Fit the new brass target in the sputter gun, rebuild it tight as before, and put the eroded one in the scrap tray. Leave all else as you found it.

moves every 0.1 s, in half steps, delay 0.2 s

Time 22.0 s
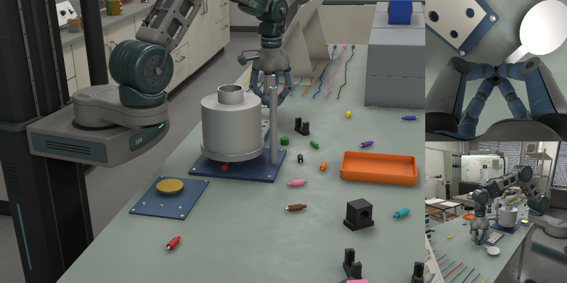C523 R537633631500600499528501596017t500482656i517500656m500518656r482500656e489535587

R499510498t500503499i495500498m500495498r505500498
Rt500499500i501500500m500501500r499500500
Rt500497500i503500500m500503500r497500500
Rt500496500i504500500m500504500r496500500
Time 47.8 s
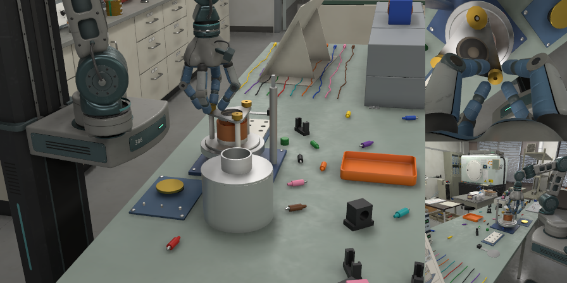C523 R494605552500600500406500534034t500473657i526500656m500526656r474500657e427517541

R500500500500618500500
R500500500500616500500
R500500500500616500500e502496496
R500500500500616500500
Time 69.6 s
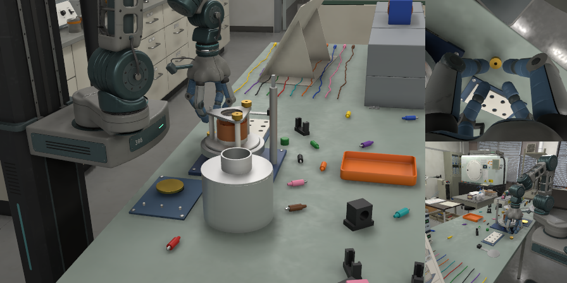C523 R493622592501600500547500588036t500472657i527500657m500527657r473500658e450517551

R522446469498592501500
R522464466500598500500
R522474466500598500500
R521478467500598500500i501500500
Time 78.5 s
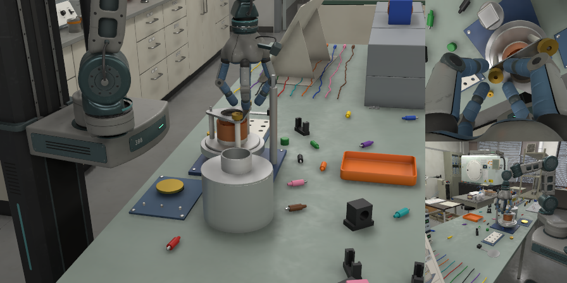C523 R515605557500600500401500512038t500472657i528500657m500528658r471500657e448517545

R500500500500614500500
R497500500500618500500
R501500502500618500500
R501500502500618500500
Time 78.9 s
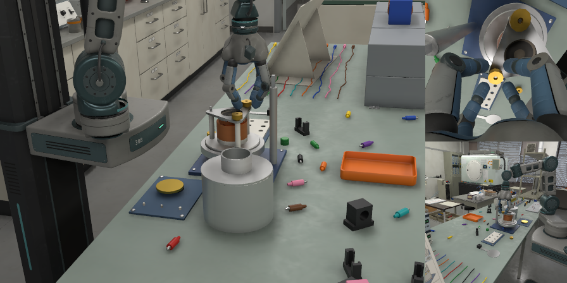C523 R515605557500600500433500574038t500472657i529500657m500528658r471500657e448518544

R500500500500618500500
R500500500500616500500
R500500500500616500500
R500500500500618500500
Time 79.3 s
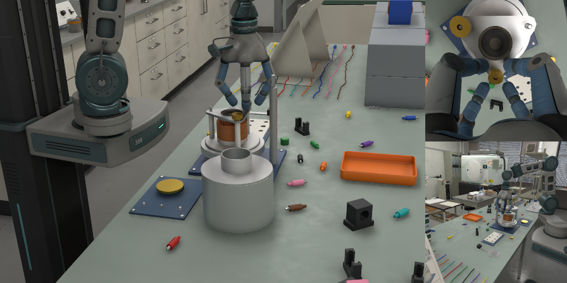C523 R515605557500600500514500599038t500472657i529500657m500528658r471500657e448518544

R500500500500618500500
R500500500500616500500
R500500500500616500500e498506497
R500500500502618499500
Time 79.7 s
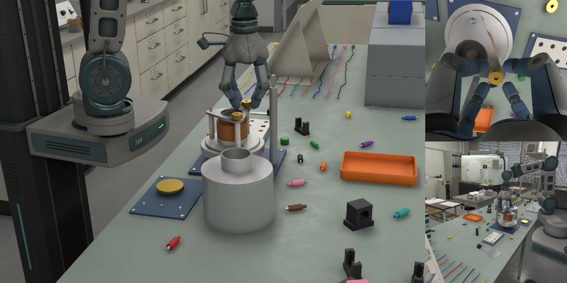C523 R515605557500600500585500553038t500472657i529500657m500528658r471500657e448517545

R499500498502618499500
R502500499500616500500
R500500500500616500500
R498498501502618499500
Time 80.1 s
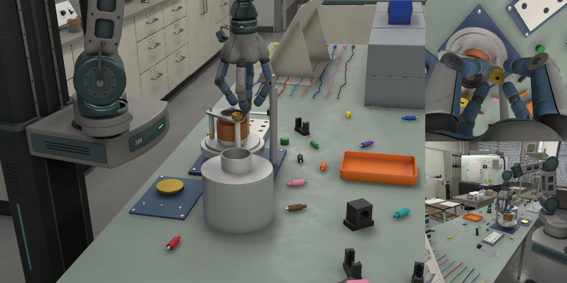C523 R515605557500600500595500469038t500472657i529500657m500528658r471500657e448518544

R500498500502618499500
R502500499500618500500
R500502500500618500500
R498500501500612500500t500506500i494500500m500494500r505500500
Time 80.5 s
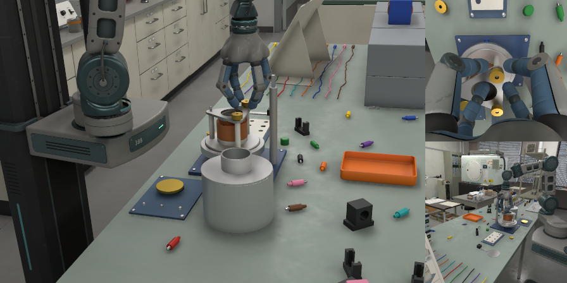C523 R515605557500600500537500407038t500472657i529500657m500528658r471500657e448518544

R500500500500592500500t500512500i488500500m500488500r511500500
R500500500500568500500t500512500i488500500m500488500r511500500
R500500500500536500500t500505500i495500500m500494500r510500500
R499500498500508500500t500499499i501500499m500499499r502500500
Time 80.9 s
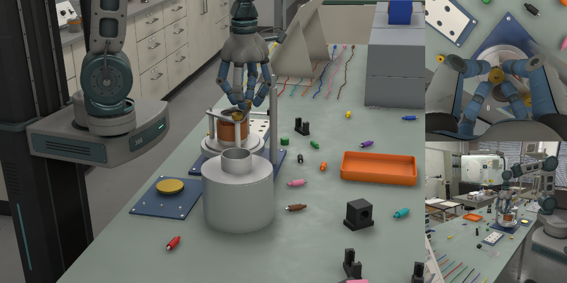C523 R515605557500600500459500409027t500477658i524500658m500523658r475500657e448517545

R499500498500478500500t500507496i491500495m500490495r506500496
R499500498500450500500t500512495i483500492m500484492r513500493
R500500500500418500500t500512495r513500493
R500500500500396500500t500513494i483500492m500483491r514500492
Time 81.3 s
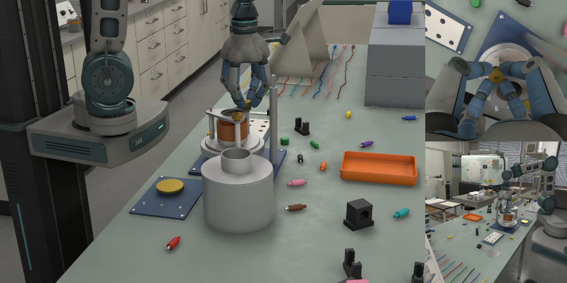C523 R515605557500600500451500413021t500480658i521500658m500520658r481500658e448517545

R500500500500386500500t500513493i481500490m500481490r516500491
R500498500500382500500t500515493i479500489m500479489r518500490
R500498500500382500500t500514493
R500500500500384500500
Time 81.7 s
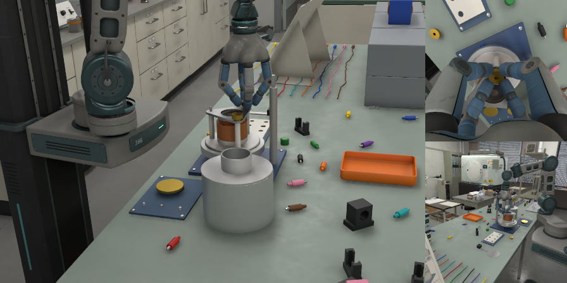C523 R515605557500600500519500402019t500481657i519500657m500519658r481500657e448517545

R500500500500384500500
R500498500498382501500
R500498500498382501500
R498500501500382500500
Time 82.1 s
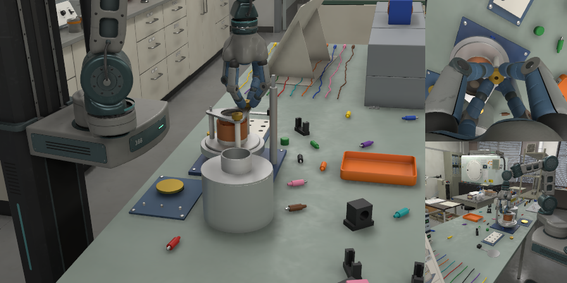C523 R515605557500600500587500452019t500482657i519500657m500519658r482500657e448517545

R498500501500384500500
R498500501500384500500
R498500501498382501500
R498500501498382501500
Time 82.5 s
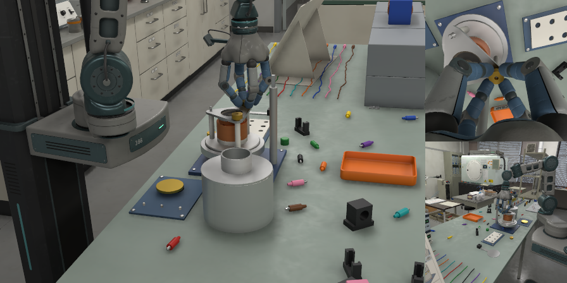C523 R516605557500600500593499536019t500482657i519500657m500519658r481500657e448517545

R498500501500384500500
R497500500500384500500
R497500500500382500500
R498500501498382501500
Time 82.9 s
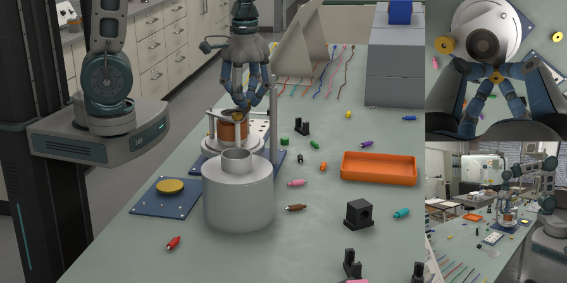C523 R516605557500600500533500594019t500482657i519500657m500519658r481500657e448517545

R497500500500382500500
R497500500500384500500
R497500500500384500500
R497500500500386500500
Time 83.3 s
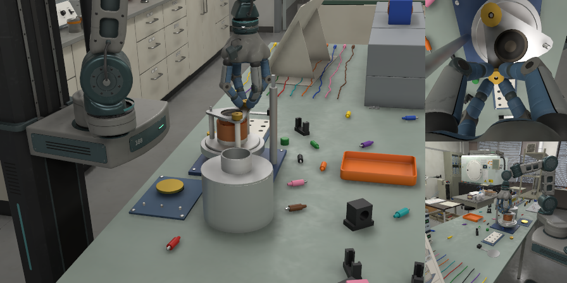C523 R516605557500600500449500586019t500482657i519500657m500519658r481500657e448517545

R497500500500406500500
R497500500500434500500t500511495i485500493m501484492r514500493
R497500500500464500500t500504499i495500498m500494498r505500498
R497500500500486500500t500499500i501500500m500501500r499500500
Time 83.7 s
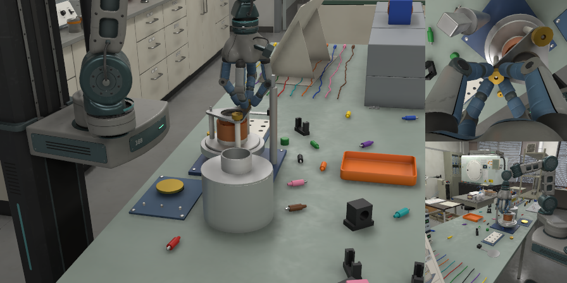C523 R516605557500600500403500523019t500481657i519500657m500519658r481500657e448518545

Rt500497500i503500500m500503500r497500500
Rt500495499i505500499m500505499r495500499
Rt500491499i509500499m500509499r490500500
Ri507500500m500507500r493500501
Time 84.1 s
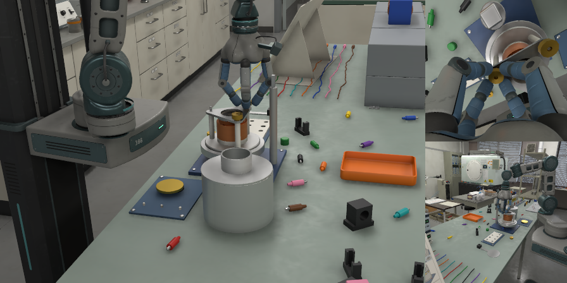C523 R515605557500600500400500506023t500479658i521500658m500521658r479500657e448517545

Rt500496500i504500500
R500500500500512500500
R500500500500536500500t500501500
R500500500500566500500
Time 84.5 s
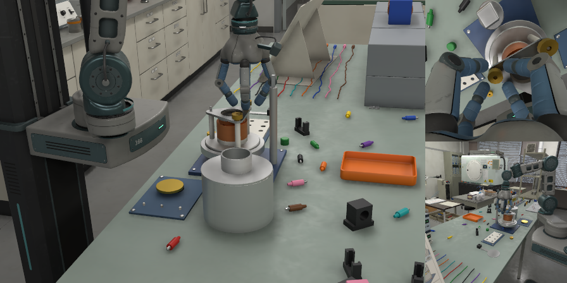C523 R515605557500600500400500507039t500471657i529500657m500528658r471500658e448517545

R502500499500594500500
R502500499500610500500
R501500502500616500500
R498500501500618500500
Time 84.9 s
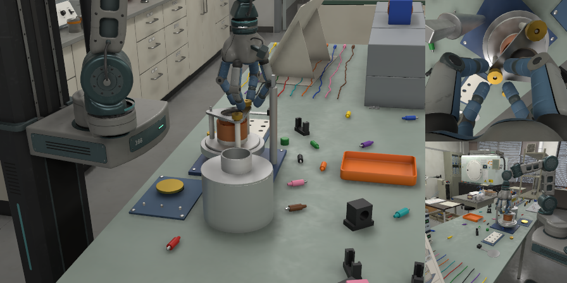C523 R515605557500600500413500550038t500471657i529500657m500528658r471500658e448517545

R500500500500618500500
R500500500500616500500
R500500500500616500500
R500500500500618500500
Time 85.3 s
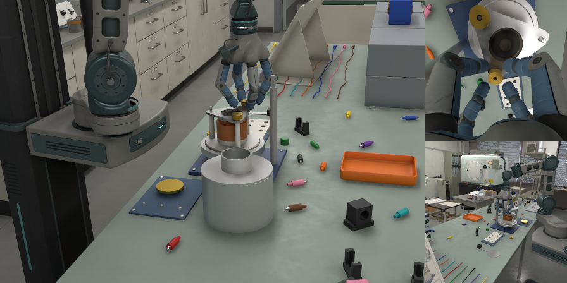C523 R515605557501600500482500598038t500472657i529500657m500528658r471500658e448517545

R500498500500618500500
R500500500501616502500
R500500500501616502500
R500500500500616500500e502502496
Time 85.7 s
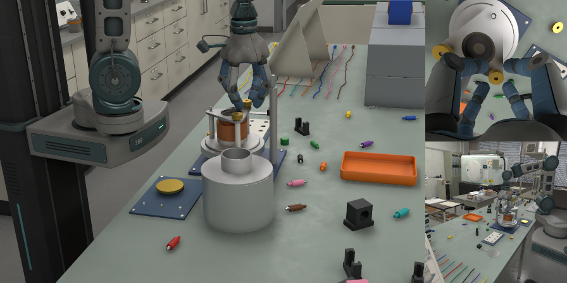C523 R515605557501600500564500577038t500472657i529500657m500528658r471500658e448517546

R500500500500618500500
R499500498500618500500
R501500502500616500500
R500500500500616500500
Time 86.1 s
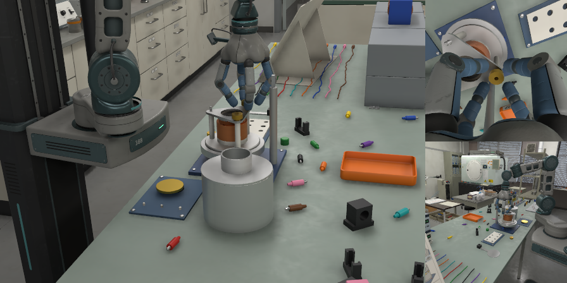C523 R515605557500600500600500500038t500472657i529500657m500528658r471500658e448517546

R499500498502616499500
R500500500502618499500
R501500502500618500500
R500500500500616500500
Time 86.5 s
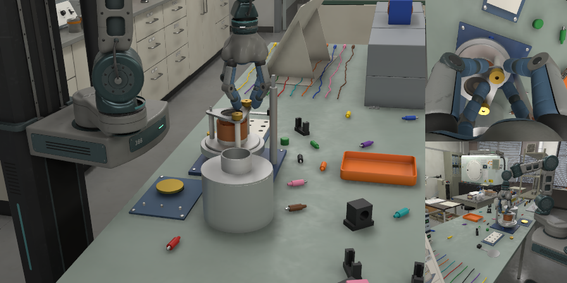C523 R515605557500600500565500424038t500472657i529500657m500528658r471500658e448517546

R500498500500616500500
R500500500500604500500t500511501i489500501m500488500r513500500
R500500500500582500500
R500500500500552500500t500512500i488500500m500488500r512500500
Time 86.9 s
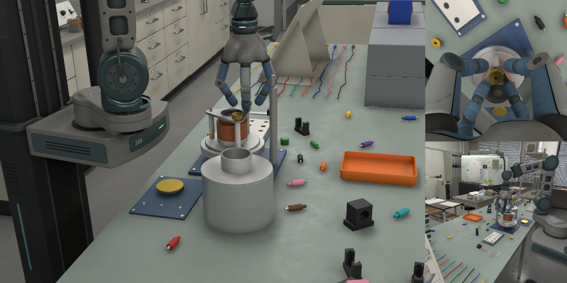C523 R515605557500600500484500401038t500472657i529500657m500528658r471500658e448517548

R499500498500522500500t500504498i495500497m500495497r506500497
R499500498500492500500t500508495i489500493m500488493r512500493
R499500498500464500500t500512492i482500489m500481488r519500488
R500500500500434500500t500513492i481500489m500481489r519500489
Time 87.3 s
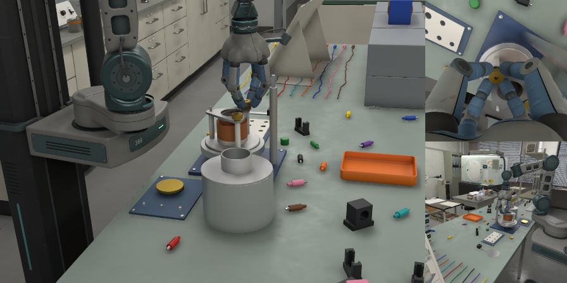C523 R515605557500600500445500417021t500480659i521500659m500520659r481500659e448517549

R500498500500406500500t500512493i482500490m500482490
R500498500500388500500t500512494
R500498500500384500500
R500498500500382500500
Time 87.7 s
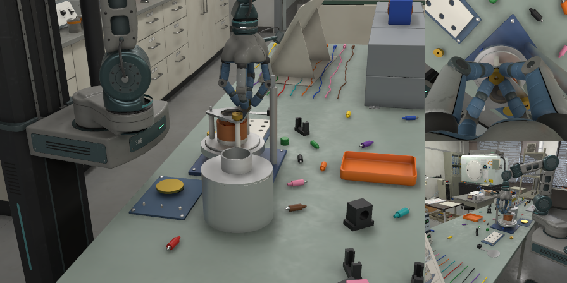C523 R515605557500600500487500401019t500481657i520500657m500519657r482500657e448517548

R500498500500382500500
R498498501500384500500
R498498501500384500500
R498498501500382500500
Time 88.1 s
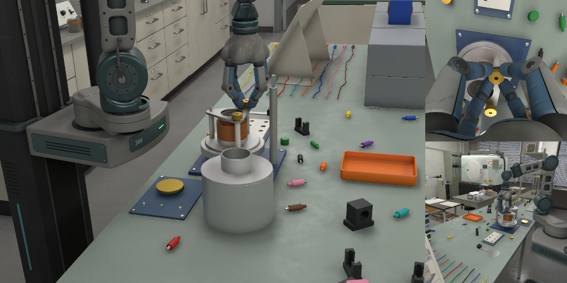C523 R515605557500600500568500426019t500481657i520500657m500519657r482500657e448517547

R498498501500382500500
R498498501500382500500
R498498501500384500500
R498498501498384501500
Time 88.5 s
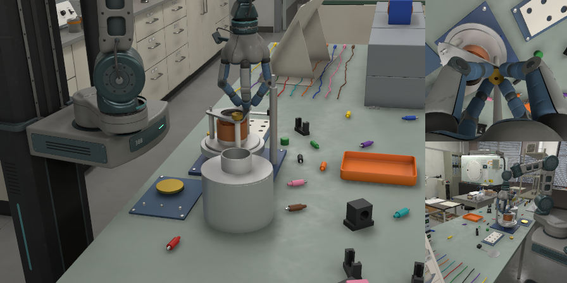C523 R516605557501600500600499504019t500481657i519500657m500519657r482500657e448517546

R498498501498382501500
R497498500500382500500
R497498500501384502500
R497498500498384501500
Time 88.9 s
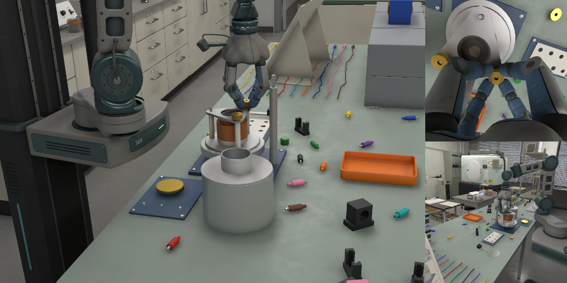C523 R516605557500600500561500579019t500481657i519500657m500519657r482500657e448517546

R497498500498382501500
R497498500500382500500
R497498500500384500500
R497498500500384500500
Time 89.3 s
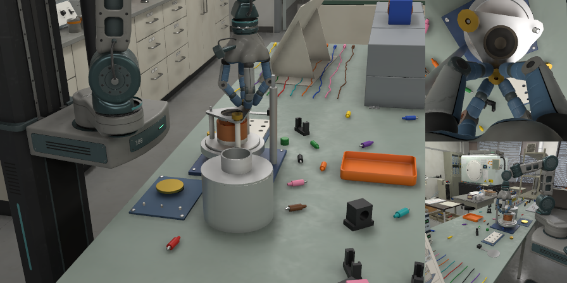C523 R516605557500600500479500598019t500481657i519500657m500519657r482500657e448517546

R497498500500384500500
R497498500500396500500
R499498498500418500500
R499498498500448500500t500506497i491500496m500490495r510500495
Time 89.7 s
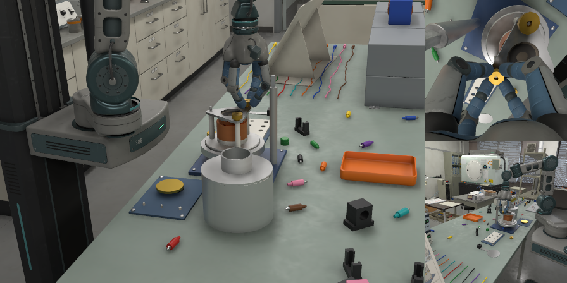C523 R516605558500600500412500547019t500481657i519500657m500519657r482500657e448517545

R499498498500476500500t500499500i501500500m500499500r501500500
Rt500498500i502500500m500502500r498500500
Rt500496500i504500500m500504500r496500500
Rt500493500i507500500m500508500r492500500
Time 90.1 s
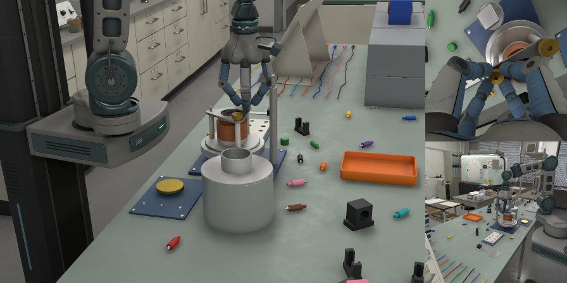C523 R516605557500600500400500507021t500480657i520500657m500519657r481500657e448517545

Rm500508500r491500499
Rm500505500r494500499
R498500501499504498500r498500500
R498500501500524500500
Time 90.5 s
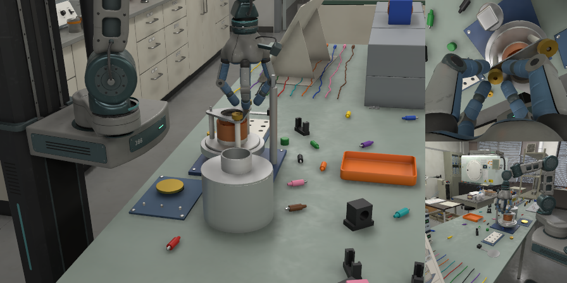C523 R515605557500600500400500507034t500473657i526500657m500526657r473500658e448517545

R500500500500550500500
R502500499500580500500
R500500500500604500500
R500500500500614500500e502502496
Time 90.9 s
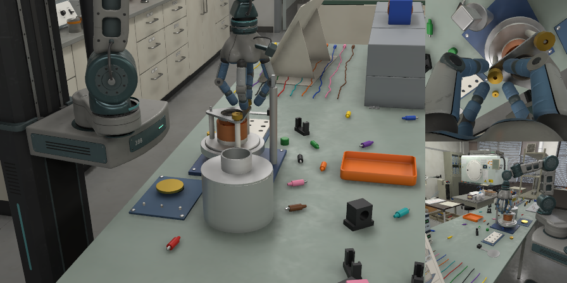C523 R515605557500600500403500525037t500472657i528500657m500528657r471500657e448517545

R500500500500616500500
R499500498500618500500
R501500502500618500500
R501500502500616500500
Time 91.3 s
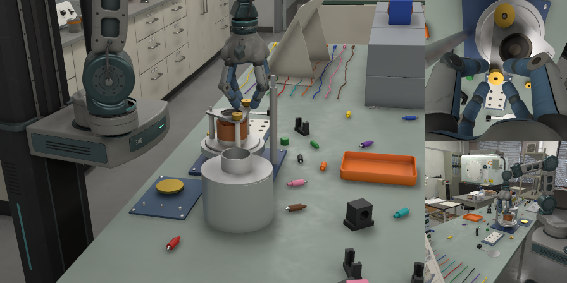C523 R515605557500600500451500587037t500472657i528500657m500528657r471500658e448517545

R500500500500616500500
R500500500501618502500
R500500500501618502500
R500498500500616500500
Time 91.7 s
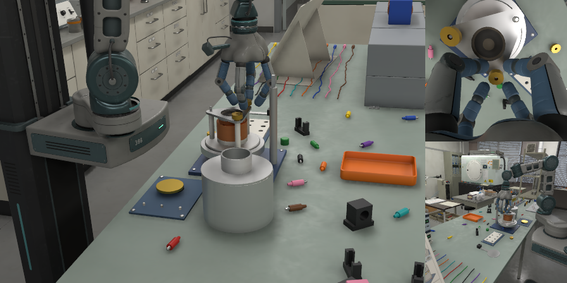C523 R515605557500600499536500593037t500472657i528500657m500528657r471500658e448517545

R499498498500616500500
R500500500500618500500
R500500500500618500500
R500500500500616500500e499502496
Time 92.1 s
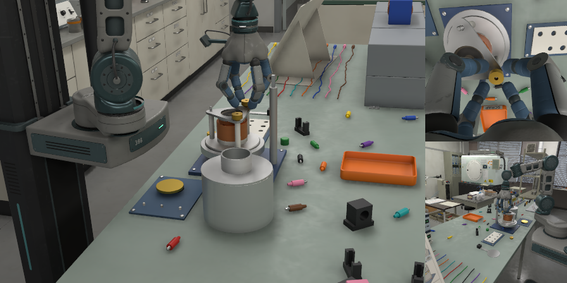C523 R515605557500600500594500533037t500472657i528500657m500528657r471500658e448517546

R500500500500616500500
R499500498500618500500
R501500502500618500500
R500500500499616498500
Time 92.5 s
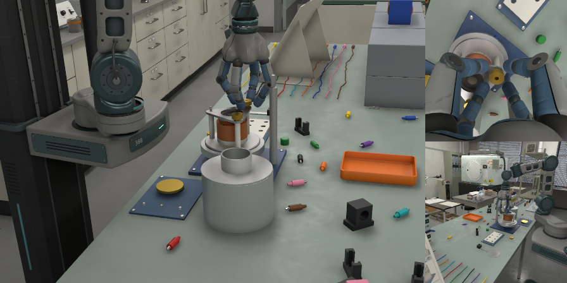C523 R515605557500600500586500448037t500472657i528500657m500528657r471500658e448517546

R499500498499616498500
R500500500500618500500
R501500502502614499500t500505500i495500500m500495500r506500500
R500500500500592500500t500511500i489500500m500488500r512500500
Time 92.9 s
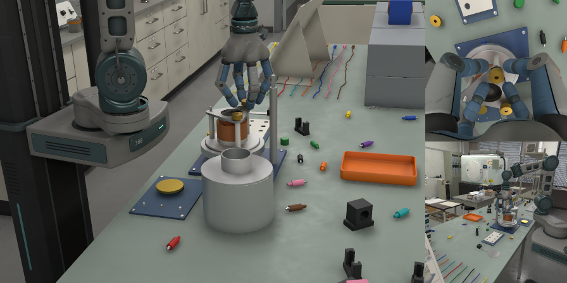C523 R515605557500600500516500401037t500472657i528500657m500528657r471500658e448517547

R499500498500566500500t500511500i489500500r512500500
R500500500500536500500t500501499i498500499m500498499r503500499
R500500500500508500500t500503497i494500496m500495496r506500496
R500500500500478500500t500508495i487500492m500487492r513500492
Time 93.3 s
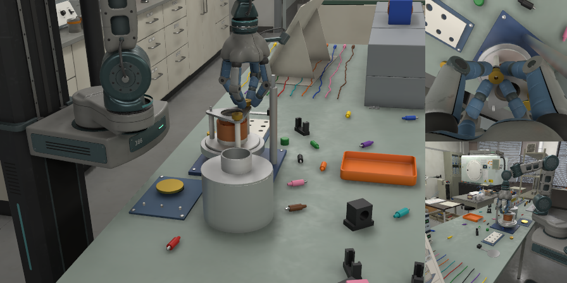C523 R515605557500600500449500414022t500479658i521500658m500520658r480500658e448517548

R500500500500450500500t500511495i482500491m500483491r517500491
R500498500500418500500
R500498500500396500500t500510495i484500492m500485492
R500498500500386500500
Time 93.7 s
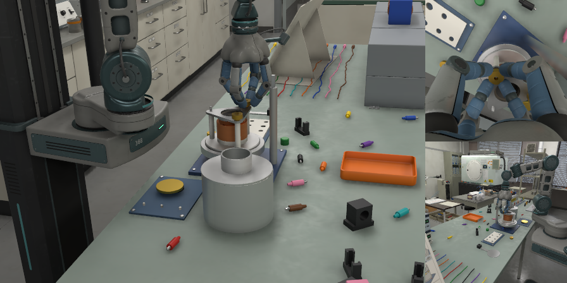C523 R515605557500600500460500408020t500480656i520500656m500519656r481500656e448517548

R500498500500382500500
R500498500500382500500
R498498501500384500500
R498498501500384500500
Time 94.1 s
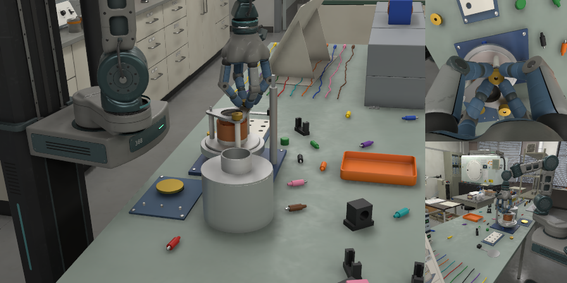C523 R516605557500600500540500408019t500481656i520500656m500519656r481500656e448517547

R498498501500382500500
R498498501500382500500
R498498501500382500500
R498498501500384500500
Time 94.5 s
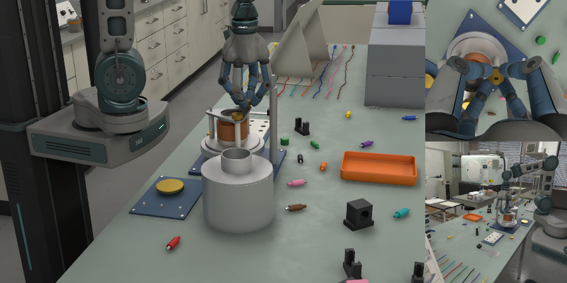C523 R516605557500600500596500471019t500481656i520500656m500519656r481500656e448517547

R498498501498384501500
R497498500498382501500
R497498500500382500500
R497498500500384500500
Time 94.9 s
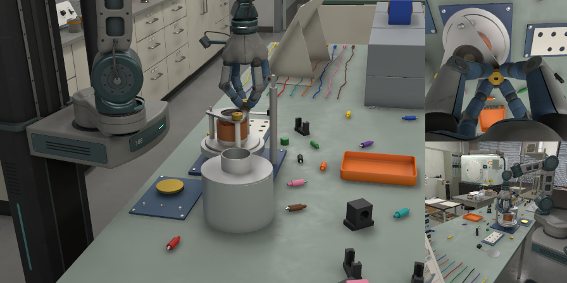C523 R516605557501600500584500555019t500481656i519500656m500519656r481500656e448517546

R497498500498384501500
R497498500498384501500
R497498500500384500500
R497498500500382500500
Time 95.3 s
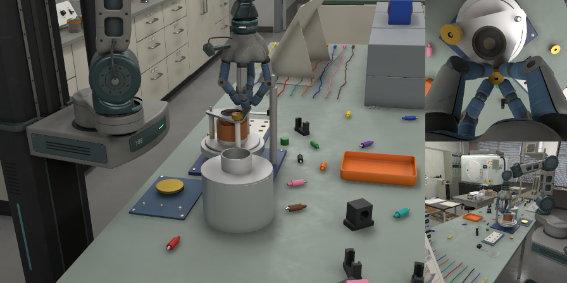C523 R516605557500600500512500599019t500481656i519500656m500519656r481500656e448517546

R497498500500382500500
R497498500500384500500
R499498498500388500500
R499498498498406501500
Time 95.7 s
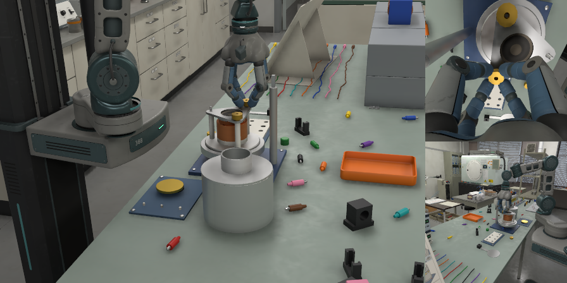C523 R516605558500600500432500573019t500481656i519500656m500519656r481500656e448517545

R499498498500432500500t500507497i488500494m500489495r512500494
R499500498500464500500t500502499i496500498m500496498r504500498
R499498498500486500500t500499500i501500500m500501500r499500500
Rt500497500i503500500m500503500r497500500
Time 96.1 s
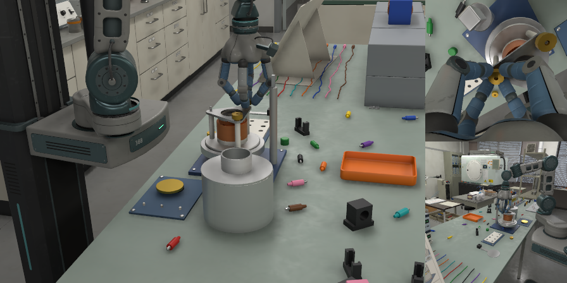C523 R516605557500600500401500513019t500481656i519500656m500519656r481500656e448517545

Rt500496500i505500500m500505500r495500500
hold
Rm500503500r496500500
R501502502500504500500t500497501i503500501m500503501r497500501
